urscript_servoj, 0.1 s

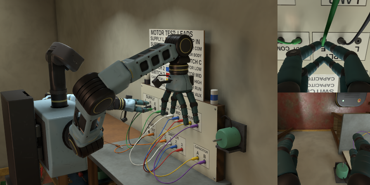R joints 18 136 4 93 -43 108 95, 319 -419 384, 0 0 -100, 0 100 0, 112, tips 19 -66 131, 19 66 131, -19 66 131, -19 -66 131. L joints 74 78 -76 131 13 -54 -11, 575 274 234, 98 0 -21, 0 100 0, 3, tips 18 8 131, 19 -11 131, -19 -5 131, -19 7 130. Torso joints 625. Base. Camera -299 -1344 691, 45 87 -20, 89 -46 -3
servoj([0.3127, 2.3656, 0.0696, 1.6283, -0.7435, 1.8908, 1.6658]) # right
rq_move(0) # right
set_thumb([0.019, -0.066, 0.131]) # right
set_index([0.019, 0.066, 0.131]) # right
set_middle([-0.019, 0.066, 0.131]) # right
set_ring([-0.019, -0.066, 0.131]) # right
servoj([1.2991, 1.3620, -1.3289, 2.2905, 0.2224, -0.9443, -0.1834]) # left
rq_move(249) # left
set_thumb([0.018, 0.008, 0.131]) # left
set_index([0.019, -0.011, 0.131]) # left
set_middle([-0.019, -0.005, 0.131]) # left
set_ring([-0.019, 0.007, 0.130]) # left
set_torso([0.625])
set_base([0.000, 0.000, 0.0000])

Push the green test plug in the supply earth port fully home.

servoj([0.3067, 2.3664, 0.0715, 1.6253, -0.7433, 1.8892, 1.6650]) # right
servoj([1.2988, 1.3359, -1.3287, 2.2532, 0.2210, -0.9337, -0.1910]) # left
rq_move(255) # left
set_thumb([0.018, 0.001, 0.129]) # left
set_index([0.019, -0.002, 0.128]) # left
set_middle([-0.019, 0.002, 0.127]) # left
set_ring([-0.019, 0.000, 0.127]) # left
set_base([0.000, 0.000, -0.0004])
